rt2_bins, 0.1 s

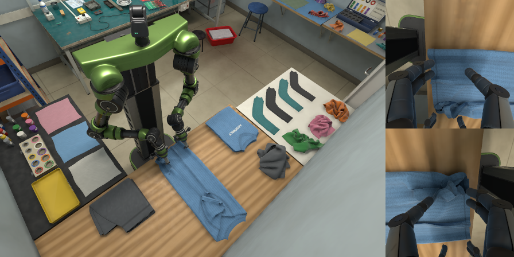R 269 -104 840, -1 0 -100, -100 -5 1, 62, tips 0 -40 145, 12 39 147, -12 39 147. L 254 65 841, 0 0 -100, 100 5 0, 58, tips 0 38 146, 12 -37 147, -12 -37 147. Base. Camera 798 -390 2160, -38 39 -84, 63 77 7

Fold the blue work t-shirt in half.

0 129 127 124 127 127 127 110 128 130 128 128 126 128 128 126 128 129 128 125 128 128 128 123 128 129 128 128 128 128 128 128 128 128 128 128
